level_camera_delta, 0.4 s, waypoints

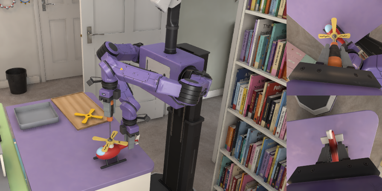R -30 886 1268, 0 100 1, 53 0 -85, 23. L -118 680 1213, 0 100 0, 42 0 91, 30. Base. Camera 939, 2 44 90, 100 -4 0

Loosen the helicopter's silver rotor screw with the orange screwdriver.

R500500500500500500490 L501502499500378500490
